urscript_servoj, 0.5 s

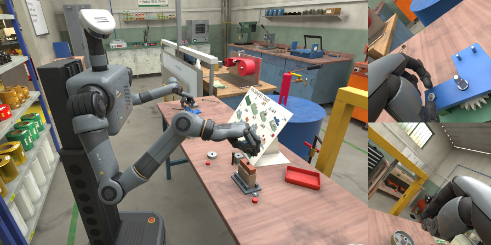R joints 11 21 2 126 -4 -63 24, 608 -338 1117, 63 -14 -77, 75 -16 64, 0, tips 16 41 123, 24 52 125, 6 50 124, -13 41 61. L joints -22 37 26 114 30 -69 21, 398 587 884, 0 0 -100, -85 -52 0, 10, tips 17 -28 107, 26 -66 109, 6 -43 74, -13 -40 66. Torso joints 675. Base. Camera 426 -885 1485, -4 90 -44, 100 3 -3
servoj([0.1843, 0.3687, 0.0353, 2.2017, -0.0702, -1.1056, 0.4143]) # right
rq_move(255) # right
set_thumb([0.016, 0.041, 0.123]) # right
set_index([0.024, 0.052, 0.125]) # right
set_middle([0.006, 0.050, 0.124]) # right
set_ring([-0.013, 0.041, 0.061]) # right
servoj([-0.3789, 0.6379, 0.4584, 1.9861, 0.5304, -1.2039, 0.3752]) # left
rq_move(227) # left
set_thumb([0.017, -0.028, 0.107]) # left
set_index([0.026, -0.066, 0.109]) # left
set_middle([0.006, -0.043, 0.074]) # left
set_ring([-0.013, -0.040, 0.066]) # left
set_torso([0.675])
set_base([0.000, 0.000, 0.0000])

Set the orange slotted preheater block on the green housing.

set_thumb([0.017, 0.044, 0.122]) # right
set_index([0.024, 0.050, 0.124]) # right
set_middle([0.006, 0.049, 0.124]) # right
set_ring([-0.013, 0.042, 0.061]) # right
servoj([-0.3710, 0.6753, 0.5059, 2.0342, 0.5752, -1.2825, 0.3854]) # left
rq_move(226) # left
set_thumb([0.017, -0.027, 0.107]) # left
set_index([0.025, -0.066, 0.109]) # left
set_middle([0.006, -0.043, 0.075]) # left
set_base([0.000, 0.000, 0.0002])
